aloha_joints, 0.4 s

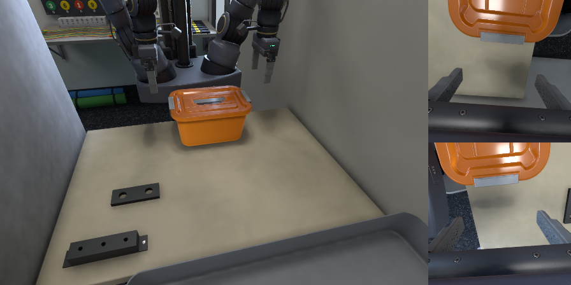R joints -4 5 14 127 -24 57 -50, 309 -172 240, 0 0 -100, 99 -12 0, 110. L joints 3 9 16 120 -26 58 -68, 351 194 240, 0 0 -100, -99 11 0, 110. Torso joints 526. Base. Camera 1025 -209 557, -72 25 -64, 32 95 1
[0.055, 0.165, 0.275, 2.098, -0.458, 1.012, -1.194, 1.00, -0.070, 0.088, 0.245, 2.219, -0.423, 0.996, -0.871, 1.00, 0.526, 0.000, 0.000, 0.000]

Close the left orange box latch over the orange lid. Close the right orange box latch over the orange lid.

done
